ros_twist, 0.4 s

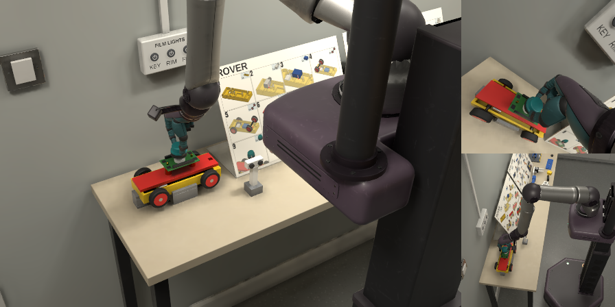R 542 147 139, 2 -1 -100, 100 -1 3, 19, tips 15 23 124, 15 69 125, 6 45 63, -10 43 56, -22 41 51. Base. Camera -474 589 884, 71 -41 -57, -51 -86 -1

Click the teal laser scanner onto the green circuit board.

twist: {linear: {x: -0.007, y: 0.006, z: -0.002}, angular: {x: 0.00, y: 0.00, z: 0.00}}
gripper: {position: 0.004}
thumb: {thumb_x: 0.000, thumb_y: 0.000, thumb_z: 0.000}
index: {index_x: 0.000, index_y: 0.000, index_z: 0.000}
middle: {middle_x: 0.000, middle_y: 0.000, middle_z: 0.000}
ring: {ring_x: 0.000, ring_y: 0.000, ring_z: 0.000}
little: {little_x: 0.000, little_y: 0.000, little_z: 0.000}
cmd_vel: {linear: {x: 0.000, y: 0.000}, angular: {z: 0.000}}
